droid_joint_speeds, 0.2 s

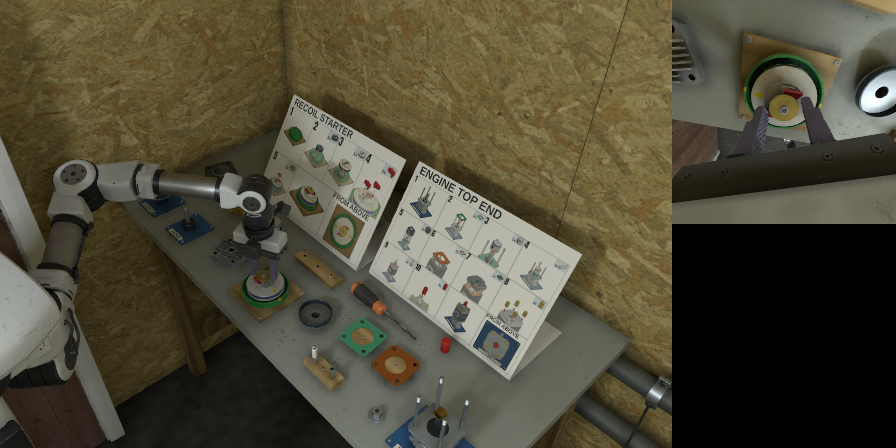R joints -44 108 89 104 72 86 -75, 718 -85 907, 0 0 -100, 25 -97 0, 42. Torso joints 547. Base. Camera 26 -820 1886, 61 46 -64, 60 -80 0

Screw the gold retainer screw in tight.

[-0.01, -0.02, -0.03, 0.00, 0.01, 0.02, -2.18, 0.62, -0.005, 0.000, 0.000, 0.00]
